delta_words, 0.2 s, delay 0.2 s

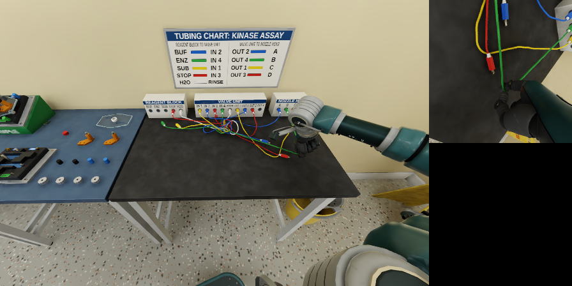R 352 463 357, 49 71 -51, 14 52 85, 0, tips 33 78 94, 30 112 121, 5 40 64, -10 37 59, -22 37 54. Base. Head -20 46. Camera 536, 0 72 69, 100 0 0

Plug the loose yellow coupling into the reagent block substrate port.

R left 2 near 1 tipaway 0t500500501i497491503m500500500r500500501l500500500 B500500500
